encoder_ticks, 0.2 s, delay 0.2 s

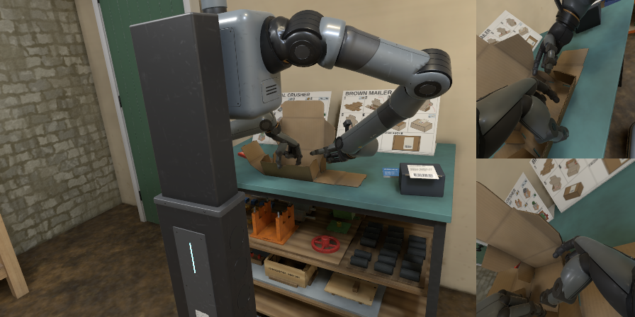R joints 33 67 -82 107 71 13 83, 485 -106 90, -6 97 -25, 93 -4 -37, 49, tips 17 2 123, 28 91 125, 6 43 75, -13 40 66. L joints 4 21 -54 116 4 -72 22, 398 -15 70, -8 7 -99, -79 61 11, 34, tips 17 -12 124, 27 -81 125, 6 -44 75, -13 -41 66. Torso joints 761. Base. Camera -665 -506 482, 79 53 -30, 53 -84 -10
2426,2808,1111,3266,2850,2191,2992,49,17,2,123,28,91,125,6,43,75,-13,40,66,2093,2283,1439,3366,2091,1226,2298,34,17,-12,124,27,-81,125,6,-44,75,-13,-41,66,761,0,0,2048

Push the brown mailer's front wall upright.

2429,2807,1106,3263,2849,2191,2997,49,17,1,123,28,91,125,6,43,74,-13,40,66,2152,2263,1473,3305,2144,1236,2275,34,17,-11,124,27,-81,125,6,-44,74,-13,-41,66,760,0,0,2048
